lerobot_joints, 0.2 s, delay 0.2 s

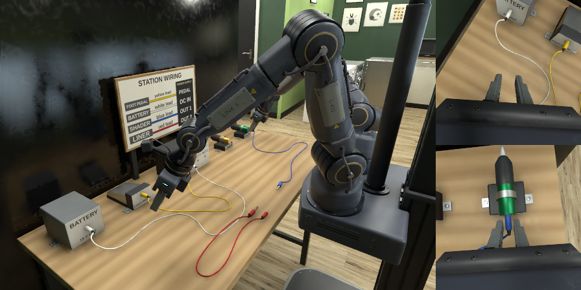R joints 15 44 -8 82 -6 21 -20, 621 -380 877, 46 0 -89, 1 -100 0, 18. L joints 40 12 2 107 -18 21 -4, 427 510 976, 43 20 -88, 42 -91 0, 24. Torso joints 529. Base. Camera -54 914 1398, 53 -75 -39, -82 -57 -1
{"right_j1.pos": 15.2, "right_j2.pos": 44.5, "right_j3.pos": -8.1, "right_j4.pos": 82.2, "right_j5.pos": -5.6, "right_j6.pos": 21.0, "right_j7.pos": -20.2, "right_grip.pos": 17, "left_j1.pos": 40.3, "left_j2.pos": 12.3, "left_j3.pos": 1.6, "left_j4.pos": 107.1, "left_j5.pos": -18.2, "left_j6.pos": 21.0, "left_j7.pos": -4.3, "left_grip.pos": 22, "t1.pos": 529.5, "forward.pos": 0.0, "left.pos": 0.0, "turn_left.pos": 0.0}

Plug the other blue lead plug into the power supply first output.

{"right_j1.pos": 15.1, "right_j2.pos": 43.5, "right_j3.pos": -8.2, "right_j4.pos": 83.0, "right_j5.pos": -5.7, "right_j6.pos": 21.2, "right_j7.pos": -20.2, "right_grip.pos": 22, "left_j1.pos": 40.3, "left_j2.pos": 12.4, "left_j3.pos": 1.6, "left_j4.pos": 107.1, "left_j5.pos": -18.2, "left_j6.pos": 21.0, "left_j7.pos": -4.3, "left_grip.pos": 22, "t1.pos": 529.5, "forward.pos": 0.3, "left.pos": 0.0, "turn_left.pos": 0.0}
